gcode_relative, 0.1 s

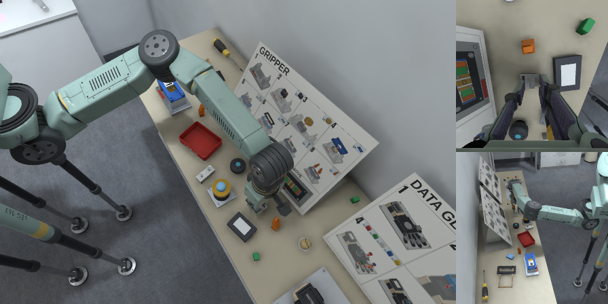R 737 -233 47, 0 0 -100, -92 -40 0, 26. Base. Camera 593 -457 784, 12 48 -87, 97 -23 0

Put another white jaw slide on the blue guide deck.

G91 G1 X0.2 Y0.1 Z-3.8
